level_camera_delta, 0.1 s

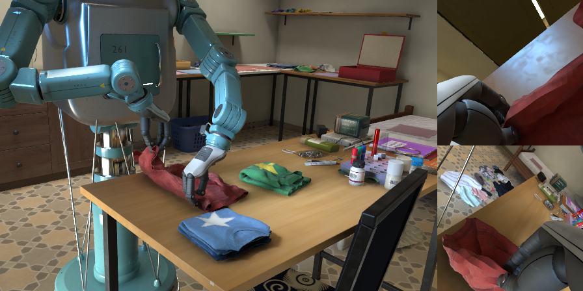R -160 326 1069, -3 100 -2, 70 3 71, 0, tips 15 43 122, 17 56 125, 5 54 124. L -34 420 950, 3 100 4, 63 -5 78, 0, tips 13 -46 121, 22 -55 125, 4 -56 125. Base. Camera 440, 1 28 96, 100 -4 0

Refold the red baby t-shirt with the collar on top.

R503501504499499500501t504524489i503482492m500493496 L502498502498500502500t505479489i497519491m501508496 B500500500
